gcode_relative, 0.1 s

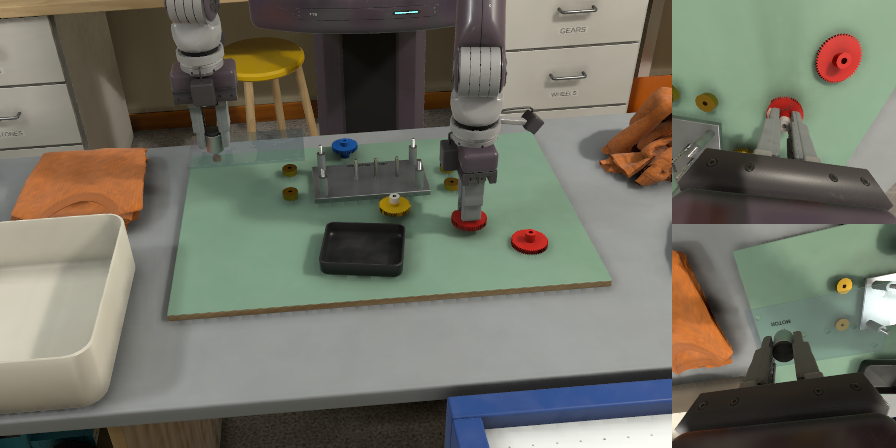R 420 -243 881, 0 0 -100, -11 99 0, 27. L 523 154 811, -1 0 -100, 99 11 -1, 15. Base. Camera 1485 22 1493, -80 -6 -59, -4 100 -5

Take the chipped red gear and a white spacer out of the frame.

T1 G91 G1 X0.0 Y0.0 Z0.0 A0.0 B0.0 C0.0 S18.3
T2 G91 G1 X-0.2 Y0.1 Z-3.0 A0.0 B0.0 C0.0 S8.0
